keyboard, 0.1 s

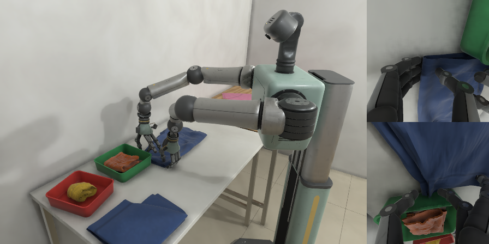R -220 715 1224, -3 97 -23, 82 -11 -56, 40, tips 0 -29 145, 23 103 129, 0 28 147, -23 103 129. L -84 741 1134, -19 97 13, -79 -23 56, 29, tips 0 24 145, 23 -23 146, 0 -22 146, -23 -23 147. Base. Camera 764, 0 41 91, 100 0 0

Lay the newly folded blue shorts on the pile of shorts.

R> x1 L> x3 thumb 0 -5 0 index 0 4 0 middle 0 5 0 ring 0 5 0
